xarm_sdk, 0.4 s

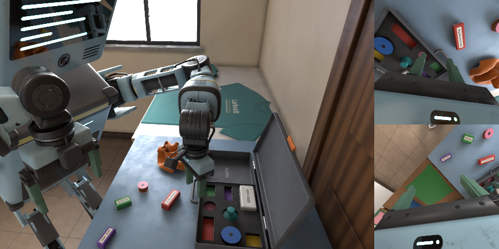R 412 -130 243, 0 0 -100, 0 100 0, 110. L 524 149 90, 0 2 -100, -92 40 0, 50. Base. Camera 818 -294 603, -51 70 -50, 81 59 0
right.set_servo_cartesian([412.1, -130.3, 242.9, 180.0, 0.0, 180.0])
right.set_gripper_position(850)
left.set_servo_cartesian([523.6, 148.9, 89.8, 179.7, 0.9, -113.5])
left.set_gripper_position(389)
base.move(0.0, 0.0, 0.0)

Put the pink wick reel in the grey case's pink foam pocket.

right.set_servo_cartesian([412.1, -130.3, 242.6, 180.0, 0.0, 180.0])
left.set_servo_cartesian([446.4, 134.1, 89.0, 179.6, 0.2, -129.9])
